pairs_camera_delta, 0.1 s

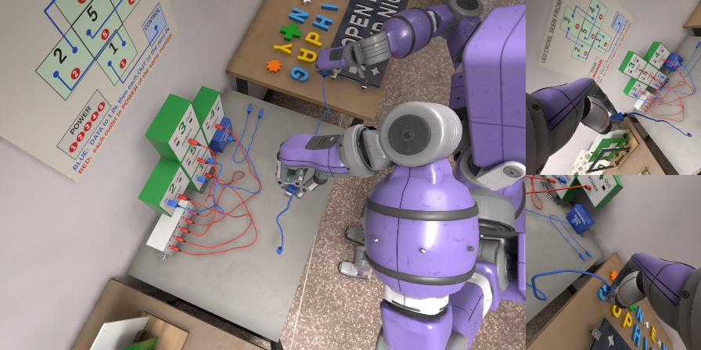R 206 -335 1033, 8 2 100, -98 -19 8, 1, tips 16 37 124, 16 61 125, 6 45 63, -10 43 55. L 49 20 516, -21 65 73, 84 50 -19, 2, tips 15 -35 125, 16 -60 126, 7 -45 63, -11 -43 55. Base. Camera 1094, -1 -36 -93

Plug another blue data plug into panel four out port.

R: rotation rx=-0.1 ry=+0.0 rz=-0.1 grip=-1 thumb thumb_x=+3 thumb_y=+24 thumb_z=-10 index index_x=+5 index_y=-24 index_z=-10 middle middle_x=+0 middle_y=+0 middle_z=+0 ring ring_x=+0 ring_y=+0 ring_z=+0 | L: position x=+0 y=+0 z=+0 grip=-2 thumb thumb_x=+2 thumb_y=-12 thumb_z=-4 index index_x=+1 index_y=+11 index_z=-4 middle middle_x=+0 middle_y=+0 middle_z=+0 ring ring_x=+0 ring_y=+0 ring_z=+0 | base forward=+0 left=+0 turn_left=+0.0
